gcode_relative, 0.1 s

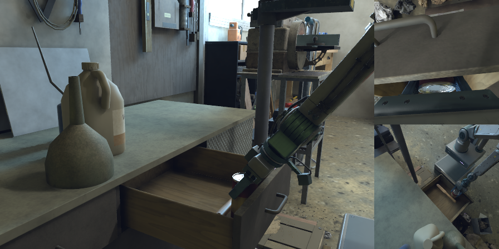R 466 311 96, 58 -4 -81, 7 100 0, 61. Camera 210 1006 434, 50 -83 -23, -86 -52 1

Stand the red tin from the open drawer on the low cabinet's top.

G91 G1 X1.0 Y-0.1 Z6.9 A0.0 B0.0 C0.0 S51.4
